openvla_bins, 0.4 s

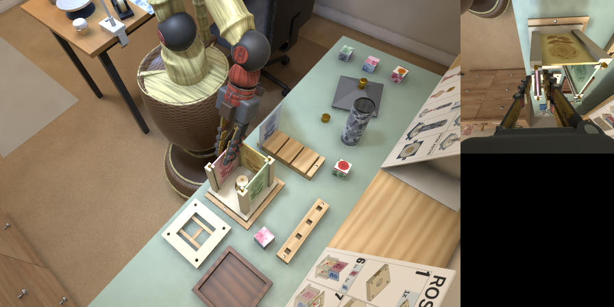R -14 -3 810, -20 76 62, 76 52 -39, 26. Camera 848, -9 -51 -86

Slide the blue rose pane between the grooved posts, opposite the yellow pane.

133 103 102 128 128 128 50
